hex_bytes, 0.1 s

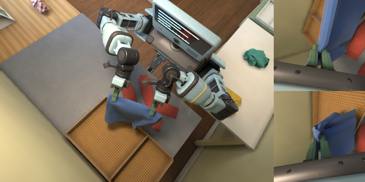R -6 706 220, -23 74 -63, 26 67 69, 7. L 170 706 159, -23 74 -64, 27 68 68, 9. Base. Camera 1041, 13 93 34, 99 -14 0

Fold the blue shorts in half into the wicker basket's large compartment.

800800800800800800F4F800800800800800800F507FF7FA7FE
